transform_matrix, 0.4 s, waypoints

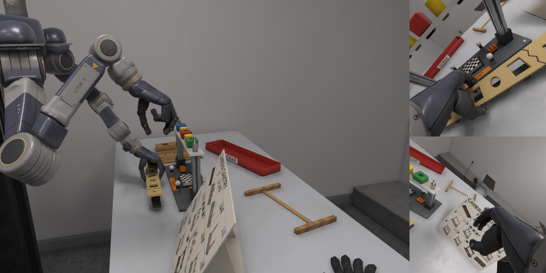R 419 -305 1114, -1 -1 -100, 100 1 -1, 31, tips 15 24 124, 24 70 125, 6 69 125, -10 40 66, -21 39 60. L 406 95 801, 0 0 -100, -100 0 0, 38, tips 16 -20 124, 24 -75 125, 6 -72 125, -10 -41 60, -22 -40 54. Base. Camera 372 -1140 1340, 20 94 -29, 98 -21 -2
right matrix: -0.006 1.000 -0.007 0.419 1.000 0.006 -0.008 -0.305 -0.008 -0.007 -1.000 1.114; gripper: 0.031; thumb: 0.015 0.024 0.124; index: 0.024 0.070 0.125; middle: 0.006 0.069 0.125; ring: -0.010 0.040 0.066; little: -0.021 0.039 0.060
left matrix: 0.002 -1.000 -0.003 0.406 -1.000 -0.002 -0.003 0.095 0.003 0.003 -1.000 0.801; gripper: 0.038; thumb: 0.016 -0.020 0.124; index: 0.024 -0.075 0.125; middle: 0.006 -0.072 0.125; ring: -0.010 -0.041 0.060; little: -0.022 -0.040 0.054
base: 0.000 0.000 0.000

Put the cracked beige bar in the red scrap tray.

right gripper: 0.032; middle: 0.006 0.070 0.125
left matrix: 0.003 -1.000 -0.003 0.407 -1.000 -0.003 -0.002 0.094 0.002 0.003 -1.000 0.871; gripper: 0.018; thumb: 0.016 -0.036 0.121; index: 0.023 -0.065 0.124; middle: 0.006 -0.066 0.123; ring: -0.010 -0.042 0.058; little: -0.022 -0.041 0.052
